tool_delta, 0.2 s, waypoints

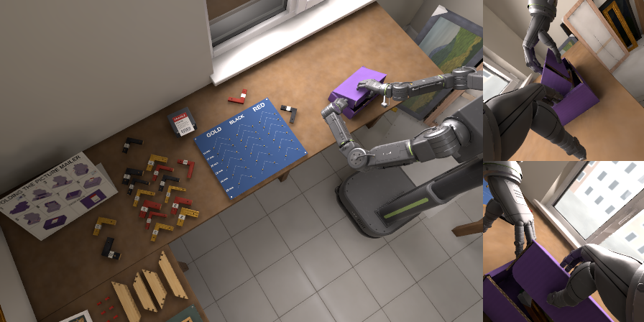R 613 1549 897, -23 96 18, -74 -29 61, 48, tips 13 8 105, 18 68 105, 3 68 105, -10 64 102, -23 66 92. L 503 1604 818, 10 99 13, -67 17 -72, 81, tips 13 11 103, 18 -89 104, 3 -90 105, -10 -90 102, -23 -87 86. Base. Camera 2444, -1 95 32, 100 1 0

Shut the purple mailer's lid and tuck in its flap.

R501488517485500500486t500503500i500499500m500501500r500500500l500500500 L500502507497501500492t501500500i500500500m500512502r500501501l500499500 B500500500
